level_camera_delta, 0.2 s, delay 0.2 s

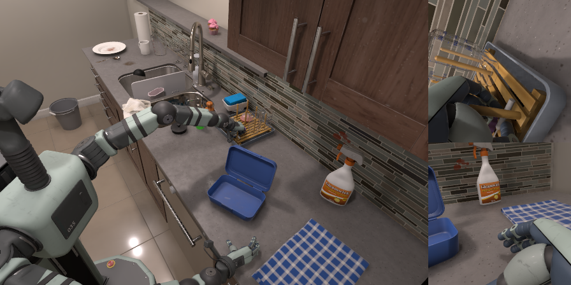R 99 859 476, 7 52 85, 99 -15 1, 79, tips 12 -6 105, 18 85 105, 3 85 105, -10 86 102. L 123 874 1064, -3 96 28, -88 11 -46, 7, tips 15 -26 91, 15 -53 91, 5 -37 63, -9 -34 56. Camera 899, 0 65 76, 100 -1 0

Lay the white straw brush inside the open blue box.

R501500500500500500501t500500500i500500500m500500500r500500500 L500505499500489500494t500496500i500505500m500500500r500500500
